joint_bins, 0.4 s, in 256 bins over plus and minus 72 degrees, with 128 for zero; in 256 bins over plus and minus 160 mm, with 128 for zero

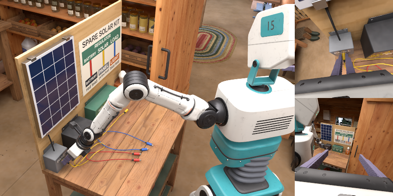R joints 0 51 66 127 -43 89 -16, 274 -282 441, 44 88 -15, 89 -45 0, 128. L joints -10 122 -69 94 -44 -5 12, 222 782 55, 28 47 -83, 77 -63 -10, 13. Torso joints 352. Base. Camera -689 736 1061, 76 -27 -59, -28 -96 7

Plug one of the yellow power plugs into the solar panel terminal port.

128 128 128 128 128 128 128 255 127 129 127 131 129 125 128 59 128 128 128 128
